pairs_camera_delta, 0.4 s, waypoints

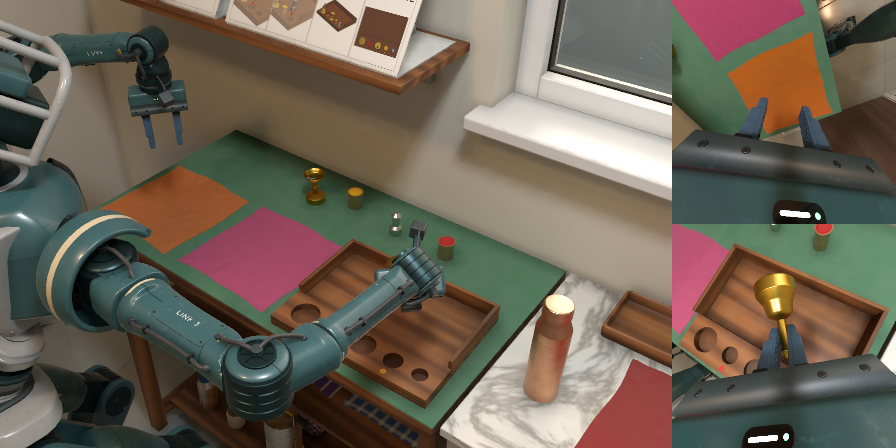R 121 120 1302, 1 23 97, 100 -6 0, 11. L -353 -175 1530, 2 80 60, -97 15 -16, 44. Base. Camera 983, -2 -80 -60

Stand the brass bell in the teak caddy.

R: position x=-31 y=-14 z=-12 rotation rx=-10.9 ry=-17.1 rz=-16.5 grip=-11 | L: position x=+0 y=+0 z=+0 | base forward=+0 left=+0 turn_left=+0.0
